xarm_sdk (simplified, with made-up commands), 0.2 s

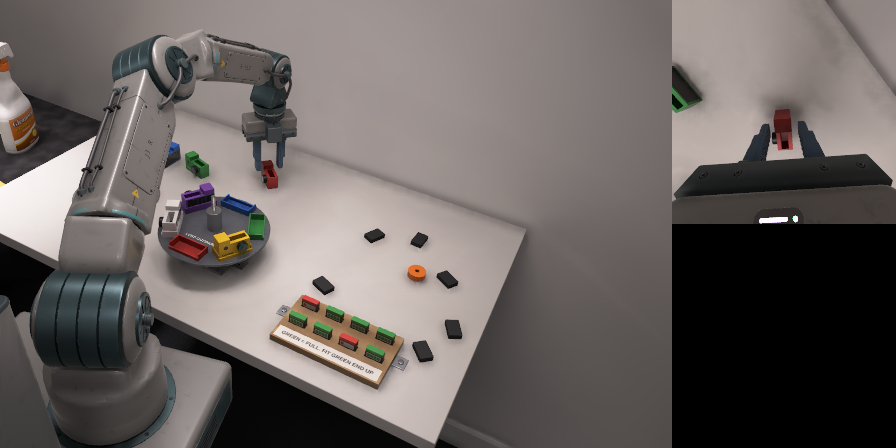R 727 2 44, 0 0 -100, 56 -83 0, 39. Camera -363 -355 759, 78 14 -61, 23 -97 8
arm.set_servo_cartesian([726.7, 1.9, 44.2, 180.0, 0.1, 34.3])
arm.set_gripper_position(302)

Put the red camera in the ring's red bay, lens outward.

arm.set_servo_cartesian([726.6, 1.9, 35.2, 179.9, 0.0, 34.3])
